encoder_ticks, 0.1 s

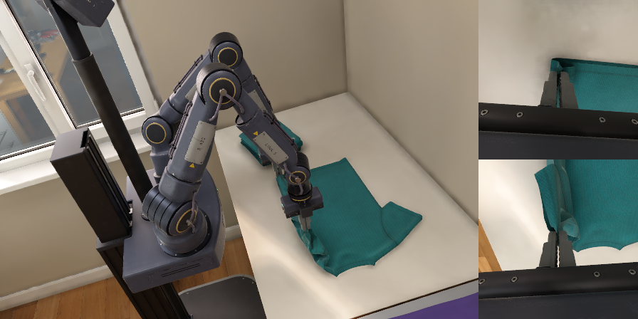R joints -35 47 -42 116 20 28 76, 408 -180 131, 0 0 -100, 100 0 0, 3. L joints -19 56 -26 112 4 16 89, 417 184 49, 0 0 -100, 100 0 0, 4. Torso joints 595. Base. Camera 227 -988 1048, 4 80 -60, 96 -20 -20
1645,2588,1574,3365,2276,2367,2912,3,1836,2688,1754,3318,2095,2229,3066,4,595,0,0,2048

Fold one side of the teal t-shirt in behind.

1676,2628,1584,3283,2280,2403,2913,0,1839,2695,1755,3298,2097,2242,3065,0,595,0,0,2048
